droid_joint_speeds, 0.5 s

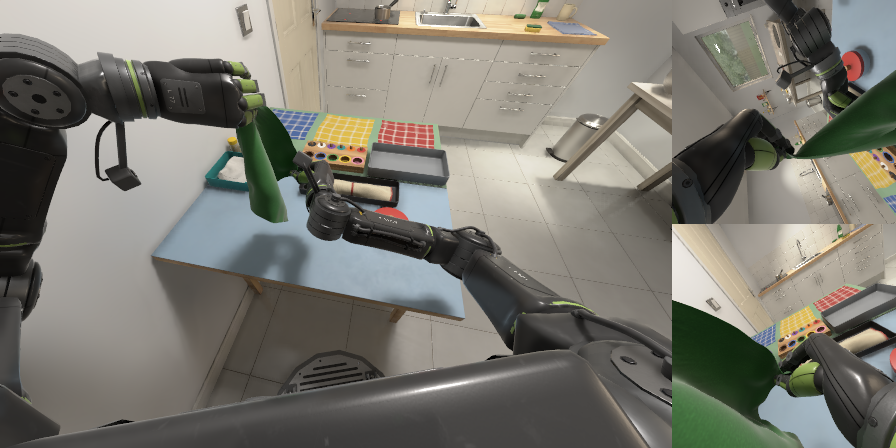R joints 50 19 -67 113 -11 -82 141, 550 26 213, 65 65 -39, 71 -70 2, 0, tips 17 40 125, 22 52 126, 7 49 127, -12 47 121, -28 49 109. L joints 66 44 -34 117 88 -60 -74, 496 77 400, 85 -36 -38, 39 92 0, 0, tips 9 -50 122, 21 -47 125, 2 -54 128, -12 -47 122, -28 -49 109. Torso joints 397. Base. Camera 97 -9 578, 60 -9 -79, -14 -99 0

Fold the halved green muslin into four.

[0.16, 0.10, -0.06, -0.03, 0.19, 0.21, -0.24, 1.00, 0.000, 0.000, 0.000, 0.000, 0.000, 0.000, 0.000, 0.000, 0.000, 0.000, 0.000, 0.000, 0.000, 0.000, 0.000, -0.05, 0.07, 0.04, 0.05, 0.05, 0.00, 0.00, 1.00, 0.000, 0.000, 0.000, 0.000, 0.000, 0.000, 0.000, 0.000, 0.000, 0.000, 0.000, 0.000, 0.000, 0.000, 0.000, -0.001, 0.000, 0.000, 0.000]
